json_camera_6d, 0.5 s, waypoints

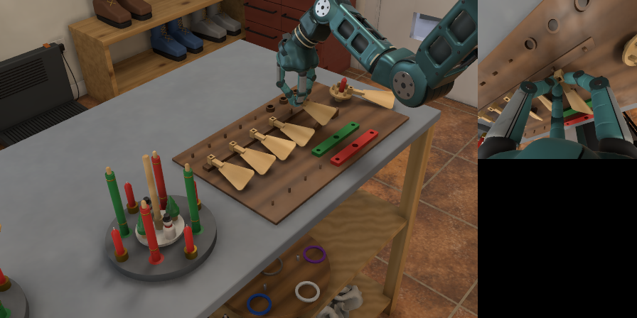R 140 -146 1224, 3 79 61, 95 17 -27, 5, tips 0 -5 153, 18 10 151, -5 3 153. Base. Camera 690, -5 -80 -60
{"arm": {"position": [0.140, -0.146, 1.224], "rotation": [0.318, -0.584, 0.747, 0.948, 0.169, -0.271], "gripper": 0.005, "thumb": [0.000, -0.005, 0.153], "index": [0.018, 0.010, 0.151], "middle": [-0.005, 0.003, 0.153]}, "base": [0.000, 0.000, 0.000]}

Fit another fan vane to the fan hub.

{"arm": {"position": [0.231, -0.183, 1.237], "rotation": [0.594, -0.436, 0.677, 0.795, 0.445, -0.411], "gripper": 0.028, "thumb": [0.000, 0.023, 0.134], "index": [-0.012, -0.007, 0.130], "middle": [0.027, -0.015, 0.123]}, "base": [0.000, 0.000, 0.000]}
